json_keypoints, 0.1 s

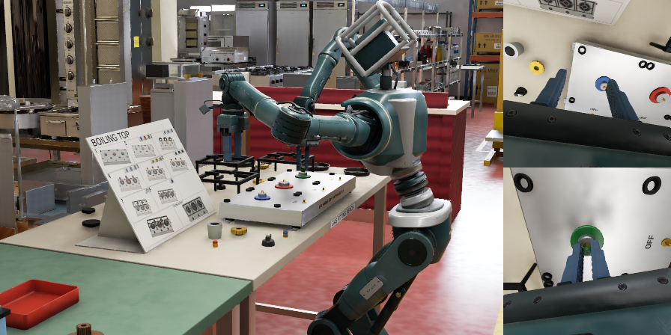R 318 -59 912, -1 0 -100, -97 -25 1, 13. L 384 363 1012, 0 0 -100, 0 -100 0, 60. Base. Camera -498 2233 1362, 40 -90 -18, -92 -40 0
{"right": {"points": [319.1, -58.2, 1031.6, 334.0, -54.5, 911.4, 302.4, -62.6, 911.7]}, "left": {"points": [384.2, 362.3, 1132.1, 384.4, 322.8, 1012.0, 384.3, 402.6, 1012.3]}, "base": [0.0, 0.0, 0.000]}

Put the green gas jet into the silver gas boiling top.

{"right": {"points": [319.7, -59.0, 1031.6, 339.4, -54.1, 911.4, 298.1, -64.6, 911.8]}, "left": {"points": [384.3, 362.1, 1132.1, 384.4, 322.7, 1012.0, 384.4, 402.5, 1012.3]}}
